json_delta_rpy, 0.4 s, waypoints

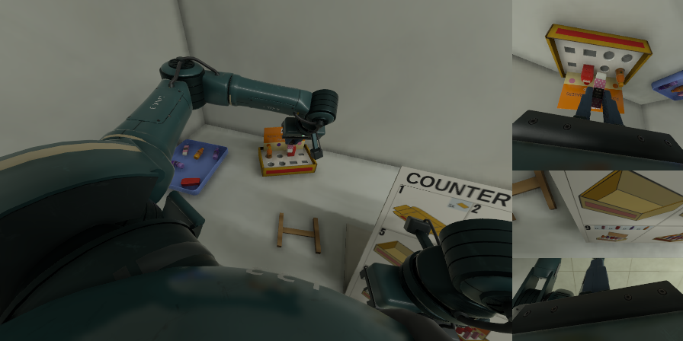R 269 -68 91, 0 0 -100, 54 -84 0, 0. L 536 292 135, 36 48 -80, -71 69 9, 19. Base. Head 42 44. Camera 91 55 461, 54 48 -69, 67 -74 0

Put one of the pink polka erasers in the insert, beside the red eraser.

{"right": {"position": {"x": -0.1, "y": 0.0, "z": -0.1}}, "left": {"position": {"x": 50.1, "y": -43.8, "z": -33.9}, "rotation": {"roll": 11.4, "pitch": -19.6, "yaw": -0.4}, "grip": 0.08}, "base": {"forward": 0.0, "left": 0.1, "turn_left": 0.0}, "head": {"pan": -0.1, "tilt": 0.0}}
